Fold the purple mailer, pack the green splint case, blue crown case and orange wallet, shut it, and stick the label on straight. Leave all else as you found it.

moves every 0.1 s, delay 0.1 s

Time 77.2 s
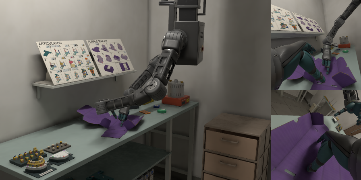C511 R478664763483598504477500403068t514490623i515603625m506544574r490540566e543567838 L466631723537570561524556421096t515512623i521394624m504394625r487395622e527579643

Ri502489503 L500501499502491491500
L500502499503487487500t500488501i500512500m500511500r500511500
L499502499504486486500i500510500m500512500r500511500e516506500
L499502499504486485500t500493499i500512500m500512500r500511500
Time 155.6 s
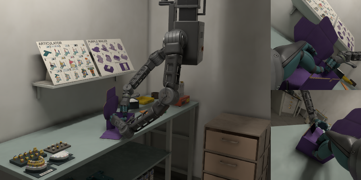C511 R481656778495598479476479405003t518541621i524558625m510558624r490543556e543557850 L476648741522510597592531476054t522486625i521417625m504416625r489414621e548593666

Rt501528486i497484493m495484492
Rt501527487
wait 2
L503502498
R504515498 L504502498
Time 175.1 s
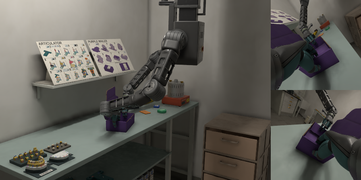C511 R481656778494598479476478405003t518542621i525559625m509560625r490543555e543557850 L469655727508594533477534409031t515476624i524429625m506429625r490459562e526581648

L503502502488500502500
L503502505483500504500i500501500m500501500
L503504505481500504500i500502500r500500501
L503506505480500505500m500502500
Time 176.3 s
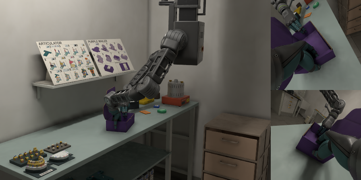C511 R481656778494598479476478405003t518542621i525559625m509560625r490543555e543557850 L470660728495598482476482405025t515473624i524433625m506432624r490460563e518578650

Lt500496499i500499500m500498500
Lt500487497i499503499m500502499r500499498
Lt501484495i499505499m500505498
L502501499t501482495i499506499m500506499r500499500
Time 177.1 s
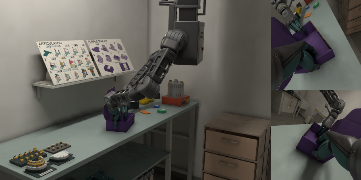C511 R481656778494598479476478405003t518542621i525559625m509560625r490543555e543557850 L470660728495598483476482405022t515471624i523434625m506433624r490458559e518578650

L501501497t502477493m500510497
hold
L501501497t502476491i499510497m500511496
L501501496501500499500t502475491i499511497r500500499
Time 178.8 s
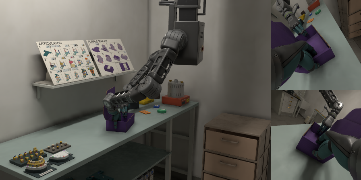C511 R481656778494598479476478405003t518542621i525559625m509560625r490543555e543557850 L470660727498600494475494404017t514468624i523436624m506436624r490456557e520577647

Lt505463481m499516493
Lt504466484i498515494m499514493
Lt502483494i499507498m500507497
Lt500501500i500499500m500499500r500500501
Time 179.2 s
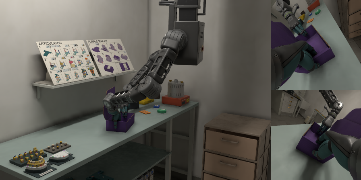C511 R481656778494598479476478405003t518542621i525559625m509560625r490543555e543557850 L470660727498600494474494404016t514468624i523437624m506437624r489456556e520577647

Lt500503500i500497500m501496500
Lt500504500i500496500m500495500
Li500497500
hold
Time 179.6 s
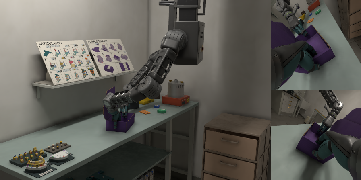C511 R481656778494598479476478405003t518542621i525559625m509560625r490543555e543557850 L470659727498600494475494403025t514472624i523432624m506432624r489456557e520577647

L501497500500499499500
L502490502499498499500
L501484502500498499500m500500501
L501482500502499499500t501498500i501498501m500498501r501504509
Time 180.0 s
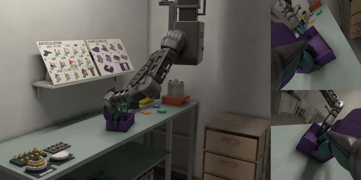C511 R481656778494598479476478405003t518542621i525559625m509560625r490543555e543557850 L470657728499600494476494403028t514474624i523431624m506431624r489456557e519577647

L501483499504500498500t501492499i500500501m500501501r501504508
L501485498505500498500t502487497i500503500m500504499r500502503
L500490499504500499500t501487497m500505498r500500497
Lt500491498i500503499m500504499r500500497
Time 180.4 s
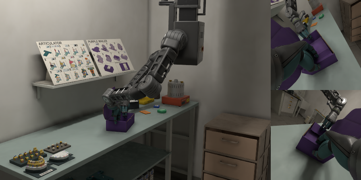C511 R481656778494598479476478405003t518542621i525559625m509560625r490543555e543557850 L470650727501600499477499403024t515471624i523432625m506431625r490460563e520575644

Lt500496499i501500500m500502500r500500497
Lt500497499i500499500m500500501
L502500500t500498499i500498500r500499498
Lm500499500r500499500
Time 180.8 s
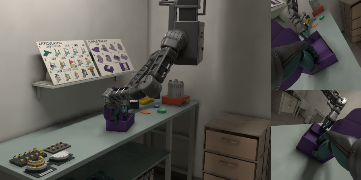C511 R481656778494598479476478406003t518542621i525559625m509560625r490543555e543557850 L470650728501600500477500403023t515471624i524433625m506433625r490460560e520575643

Lt500497500r500499501
Li500499501r500500502
Lr500500502
Lt500497499m500499500
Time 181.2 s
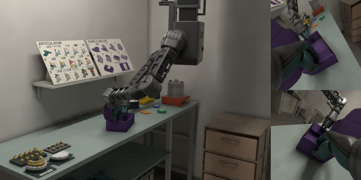C511 R481656778494598479476478405003t518542621i525559625m509560625r490543555e543557850 L470650728501600500477500403026t515473624i523431625m506432624r490459561e520575643

Lr500500502
L501500499501500501500t500498500
L502500498504500505500i500499500m500499501r500501502
L502500496506500508500
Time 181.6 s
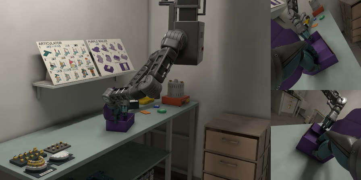C511 R481656778494598479476478405003t518542621i525559625m509560625r490543555e543557850 L470650728500600501477501403027t515473625i523431626m506431624r490459563e520575643

L502500495507500508500
L502500495507499508500r500500501
L502500496507499509500
L503500497507499509500
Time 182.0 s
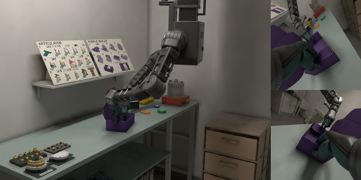C511 R481656778494598479476478405003t518542621i525559625m509560625r490543555e543557850 L470649727490599510477507403027t515472625i523430626m506430625r490460564e525574639

L502500498507499509500
L502500498505499507500
hold
L501501498501500501500
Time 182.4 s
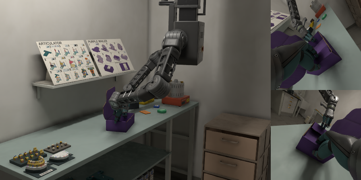C511 R481656778494598479476478405003t518542621i525559625m509560625r490543555e543557850 L470649727477596519477514404027t515472625i523429626m506431625r490460564e530574635

hold
hold
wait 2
Lr500502505
Lr499499509
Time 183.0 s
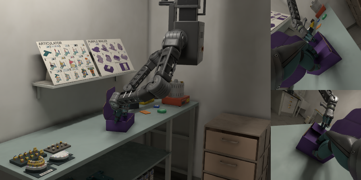C511 R481656778494598479476478405003t518542621i525559625m509560625r490543555e543557850 L470649727477595520477514404027t515472625i523429626m506431625r490460564e531574635

Lr499498509
Lr499497510
Lr499496510
Lr500496510
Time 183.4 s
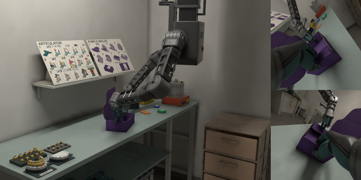C511 R481656778494598479476478405003t518542621i525559625m509560625r490543555e543557850 L470649727477595520477514404027t515472625i523429626m506431625r489459573e531574635

Lr500494510
Lr500494509
Lr499495508
hold
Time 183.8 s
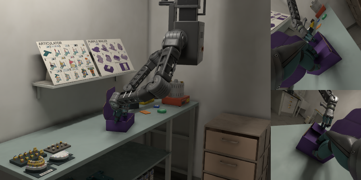C511 R481656778494598479476478405003t518542621i525559625m509560625r490543555e543557850 L470649727477595520477514404027t515472625i523429626m506431625r489452588e531574635

hold
Lr501507501
Lr500495507
Lr500493507
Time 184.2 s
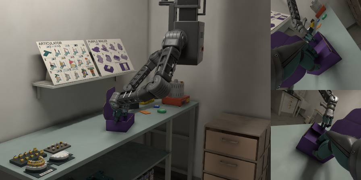C511 R481656778494598479476478405003t518542621i525559625m509560625r490543555e543557850 L470649727477595520477514404027t515472625i523429626m506431625r488450593e531574635

Lr500490508
Lr500495506
Lr500497505
Lr500498505
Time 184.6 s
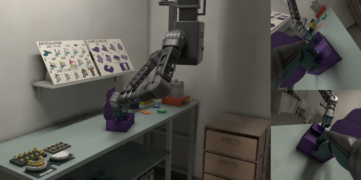C511 R481656778494598479476478405003t518542621i525559625m509560625r490543555e543557850 L470649727477595520477514404027t515472625i523429626m506431625r488443602e531574635

Lr500498505
hold
hold
L500501500497501495500
L500501501493501490500
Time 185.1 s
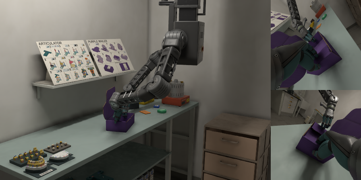C511 R481656778494598479476478405003t518542621i525559625m509560625r490543555e543557850 L470649727477595520477514404027t515472625i523429626m506431625r488441609e531574635

L498502502492501486500
L499505502492501486500r500496504
L499509502492501488500
L500512501492501491500r500496504
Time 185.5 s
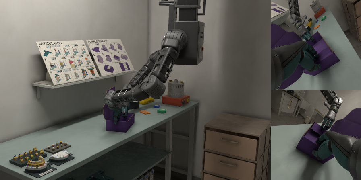C511 R481656778494598479476478405003t518542621i525559625m509560625r490543555e543557850 L470650727495599509477508403027t515472625i523430626m506431625r488439611e524575640

L501513500495501494500r500497504
L502513499r500497504
Lr499496504
Lr499496504
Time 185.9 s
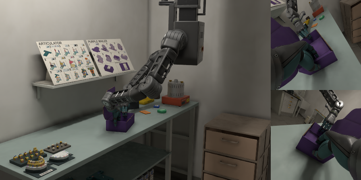C511 R481656778494598479476478405003t518542621i525559625m509560625r490543555e543557850 L470655728502600503476504403027t515473625i523430626m506430625r488434616e520576645

L501502498
hold
hold
hold
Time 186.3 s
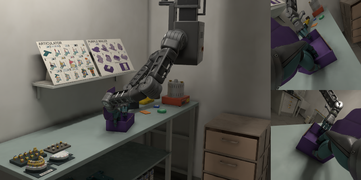C511 R481656778494598479476478405003t518542621i525559625m509560625r490543555e543557850 L470655727502600503476504403027t515472625i523430626m506430625r487430620e520576645

L501506499
L501512499
L502515500
L502513500
L501508499
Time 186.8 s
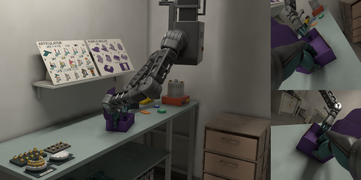C511 R481656778494598479476478405003t518542621i525559625m509560625r490543555e543557850 L470658727502600503476504403027t515472625i523430626m506430625r487430620e520578647

hold
hold
hold
Lt501484499i498508500m498509501r499508502
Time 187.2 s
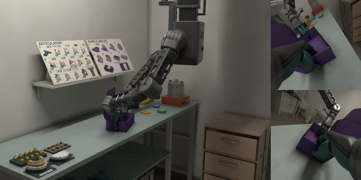C511 R481656778494598479476478405003t518542621i525559625m509560625r490543555e543557850 L470661727502600503476504403028t515473625i523430626m506430625r487430620e521578648

Lt502483499i498517495m498510501r499509501
Li498517495r500510500
Lt501485497i499517494m499505499r501512497
Li499516494m500503499r502513497
